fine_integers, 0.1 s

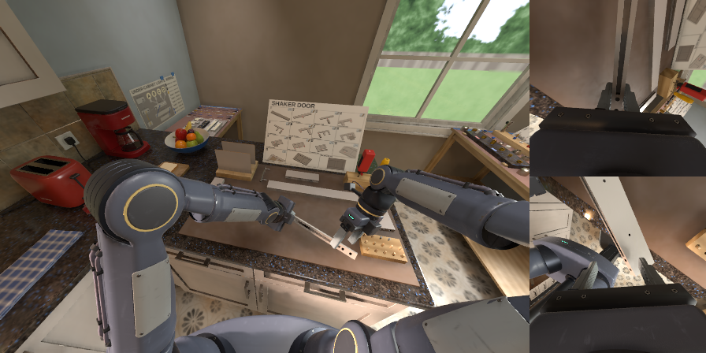R 321 -256 1097, -19 32 -93, 32 -88 -37, 75. L 465 -118 1034, 43 -47 -77, 59 -50 63, 19. Base. Head -2 41. Camera 56 -5 1599, 75 -3 -66, -4 -100 0
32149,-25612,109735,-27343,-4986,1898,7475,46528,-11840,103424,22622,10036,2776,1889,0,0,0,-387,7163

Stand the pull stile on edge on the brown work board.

28309,-27909,110610,-28720,-3638,1441,7475,48786,-11533,102929,23234,11440,1558,43,5,26,2,-387,7163
